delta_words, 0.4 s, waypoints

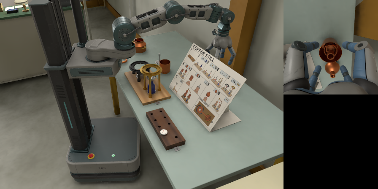R 429 684 1222, 3 100 0, 86 -2 -52, 100, tips 0 -60 157, 59 0 157, 0 60 158, -60 0 158. Base. Camera 1534, -3 60 80, 100 4 0

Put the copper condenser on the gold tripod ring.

R down 47 tipaway 0 open 1t500500500i500500500m500500500r500500500 B500500500
